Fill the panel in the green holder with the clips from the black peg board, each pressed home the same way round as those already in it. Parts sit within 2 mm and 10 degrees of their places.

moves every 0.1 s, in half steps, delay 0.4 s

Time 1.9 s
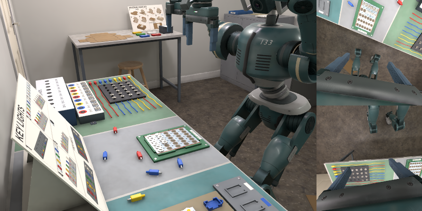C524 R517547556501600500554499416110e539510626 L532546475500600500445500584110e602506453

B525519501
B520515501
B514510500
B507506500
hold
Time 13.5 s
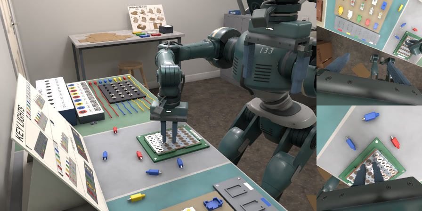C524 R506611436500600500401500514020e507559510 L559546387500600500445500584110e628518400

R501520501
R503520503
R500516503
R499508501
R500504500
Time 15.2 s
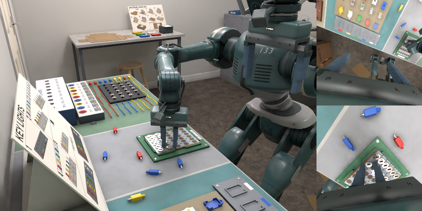C524 R506615436500600500401500514024e507561511 L559546387500600500445500584110e628518400

R500500500
hold
R500504500
R500510500
R500516500
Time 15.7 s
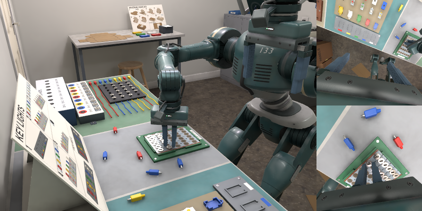C524 R506614436500600500401500514011e507561511 L559546387500600500445500584110e628518400

R500522500
R499526501
hold
hold
R499504501
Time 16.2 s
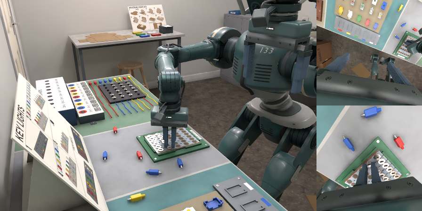C524 R506615436500600499401500514011e507561511 L559546387500600500445500584110e628518400

R498484504503498500515
R494470517500492500500
R488464536500486500500
R474468566500474500500
R463474592500462500500
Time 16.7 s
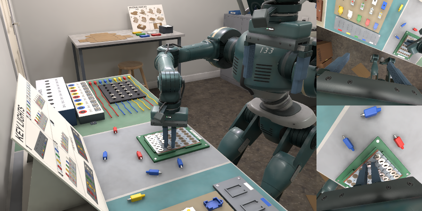C524 R506615436500600500401500514011e507561511 L559546387500600500445500584110e628518400

R456480613501456499500
R453486622501452499500
R454494623501452499500
R454498626501452499500
R452500625501454499500
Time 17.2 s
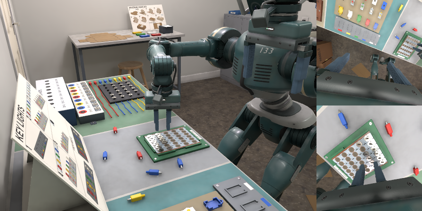C524 R498606457500600500401500485026e496557532 L559546387500600500445500584110e628518400

R452500625503454500500
R452500625503454500500
R452500627501452499500
R454502623501454499500
R452504625501454499500e537502600
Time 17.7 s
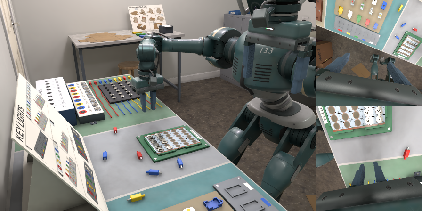C524 R485605491500600499418499443026e491559566 L559546387500600500445500584110e628518400

R452506625501452499500e541500590
R454508623503452500500
R457514612503454500500
R462516599501456499500
R474516569500466500500
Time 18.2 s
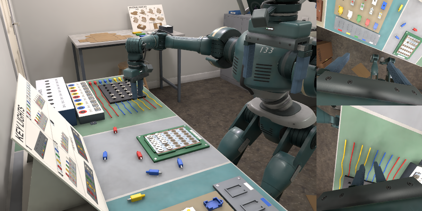C524 R473606523500600499447500415026e497560590 L559546387500600500445500584110e628518400

R486516541501476501500
R492514518501486501500
R497512506
hold
hold
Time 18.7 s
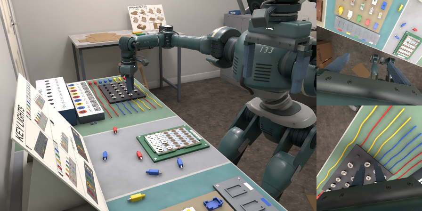C524 R463610549500600500484500401026e509562608 L559546387500600500445500584110e628517400

hold
R500510497
R500518497
R500516497
R500510500
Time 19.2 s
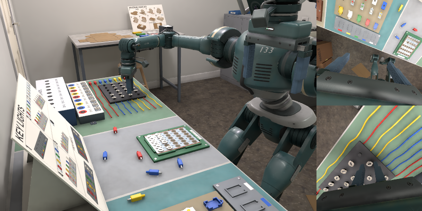C524 R463612550500600500486500401026e509563609 L559546387500600500445500584110e628517400

hold
R500504500500500500474
R500502500
hold
hold
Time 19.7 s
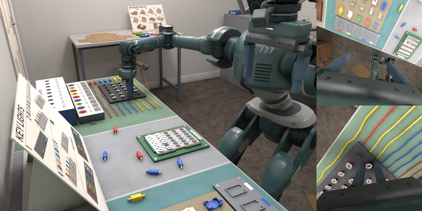C524 R463615549500600500486500401026e509563608 L559546387500600500445500584110e628517400

R500498500
R500490500
R500482497500502500500
R506476483500508500500
R514472465500516500500
R523472434500528500500
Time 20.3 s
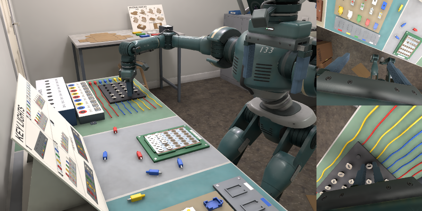C524 R463615549500600500486500401020e509563608 L559546387500600500445500584110e628517400

R532474409500538500500e465486448
R540480391500544500500
R543486382500546500500
R545494378497548500500
R545498378497548500500
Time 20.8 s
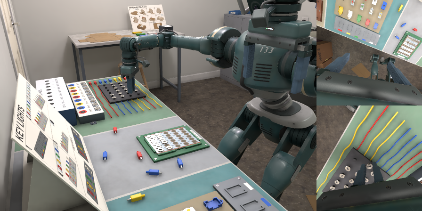C524 R467608538500600500469500405020e503561601 L559546387500600500445500584110e628517400

R546500380499548501500
R545500378499548501500e478486395
R545500378499548501500
R545500381499546501500
R545502381497546500500
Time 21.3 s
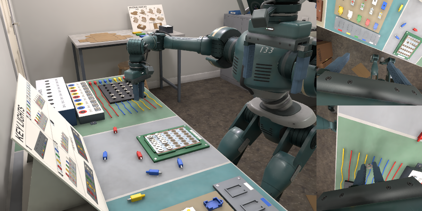C524 R479605506500600500432500427020e493560576 L559546387500600500445500584110e628517400

R545502381497546500500
R545506378499548501500
R543512382499548501500
R540516391499546501500
R534518405499542501500
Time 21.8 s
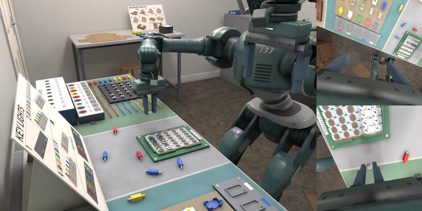C524 R491606476500600500408500460020e491558550 L559546387500600500445500584110e628518400

R523520431499534501500
R514520459499524501500
R505516485497514500500
R500514497
R497512500500500500500
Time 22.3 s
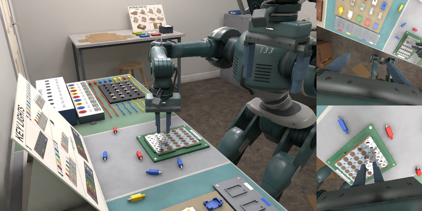C524 R503609443500600501400500506020e503559516 L559546387500600500445500584110e628518400

R500510500
R500506500
hold
hold
hold
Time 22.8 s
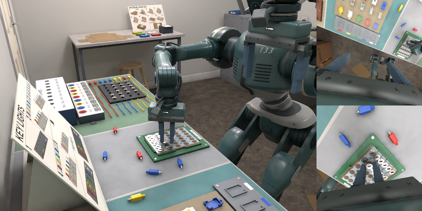C524 R504613439500600500401500515020e504561514 L559546387500600500445500584110e628518400

R500502500
R500506500
R500508500
R500506500
hold
R500500500500500500510
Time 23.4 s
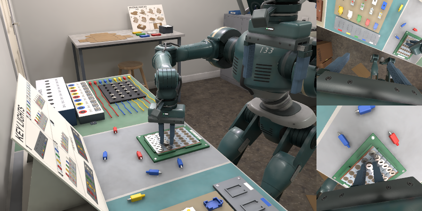C524 R504614439500600500401500514020e504561514 L559546387500600500445500584110e628518400

R500500500500500500504
hold
hold
hold
R500496500
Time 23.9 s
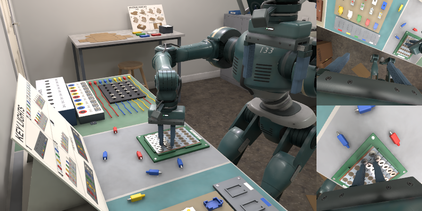C524 R504615439500600500401500514025e504562514 L559546387500600500445500584110e628518400

R500494500
R499494499
hold
hold
R501500501500500500487
hold
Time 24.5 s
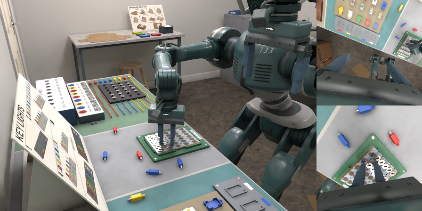C524 R504614439500600500401500514024e505561514 L559546387500600500445500584110e628518400

hold
hold
hold
hold
hold
R500506500
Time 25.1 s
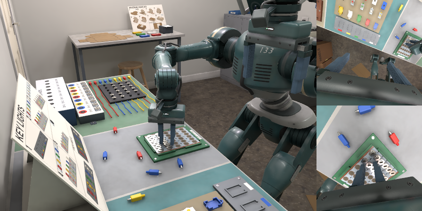C524 R504614439500600500401500514022e504561514 L559546387500600500445500584110e628518400

R500514500
R500520500
R500526500
R500528500
hold
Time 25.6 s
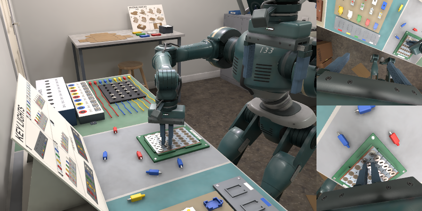C524 R504615439500600500401500514011e504562514 L559546387500600500445500584110e628518400

hold
R499504501
R497484503501500499516
R492470515500502500500
R485464534500506500500
R471470563500514500500
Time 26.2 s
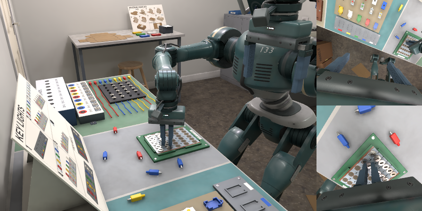C524 R504615439500600499401500514011e504562514 L560546387500600500445500584110e628518400

R459474588500518500500
R452478606500520500500
R449486615500520500500
R446494617501520499500
R446498617501520499500
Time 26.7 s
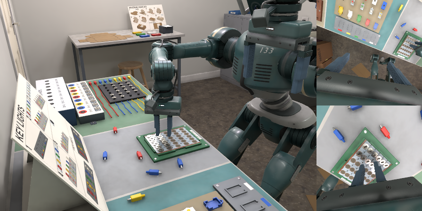C524 R499608450500600500402500522027e497558528 L559546387500600500445500584110e628518400

R446500620501520499500
R447500619501520499500e502498610
R447500616501520501500
R446500617501522501500
R447502616501522499500
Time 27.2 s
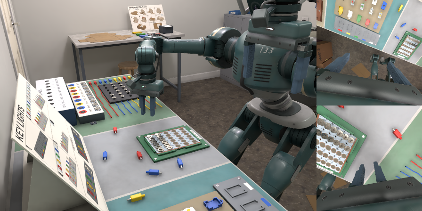C524 R485605482500600499408500540027e491558559 L559546387500600500445500584110e628518400

R447502616501520499500
R446506620500520500500
R447510616500520500500
R450514607503520500500
R458516592503518500500
